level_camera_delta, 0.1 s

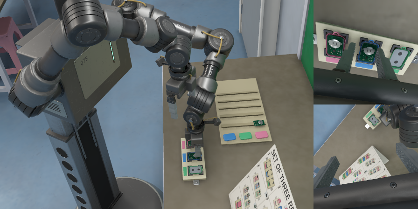R -15 928 994, 0 100 0, 52 0 85, 110. L 24 1302 1116, 0 100 0, -1 0 -100, 39. Camera 1349, -7 68 73, 99 11 0

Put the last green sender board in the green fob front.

R500500500500500500500 L541496522500499500501
